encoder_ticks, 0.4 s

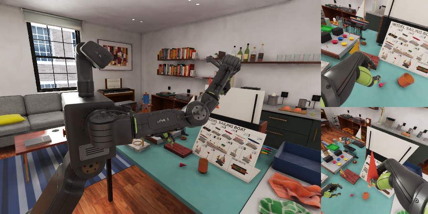R joints 94 19 -28 49 67 -98 10, 627 -164 1264, -14 40 -90, 94 35 1, 0, tips 16 41 124, 20 53 123, 6 51 122, -10 40 66, -22 39 60. L joints 68 27 -93 115 9 -87 152, 515 13 945, 50 -54 -68, -73 -68 0, 14, tips 15 -27 125, 16 -67 125, 6 -44 74, -10 -40 66, -22 -39 60. Torso joints 443. Base. Camera -73 -717 1404, 54 81 -24, 84 -54 3
3113,2269,1726,2604,2812,939,2166,0,16,41,124,20,53,123,6,51,122,-10,40,66,-22,39,60,2819,2357,993,3362,2152,1061,3781,14,15,-27,125,16,-67,125,6,-44,74,-10,-40,66,-22,-39,60,443,0,0,2048

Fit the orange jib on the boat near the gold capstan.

3113,2269,1726,2604,2812,939,2166,0,17,59,117,20,45,120,5,43,117,-10,40,66,-21,39,60,2638,2256,1040,3182,1992,1085,3783,14,15,-27,125,15,-67,125,6,-44,74,-10,-40,67,-21,-39,60,443,0,0,2048
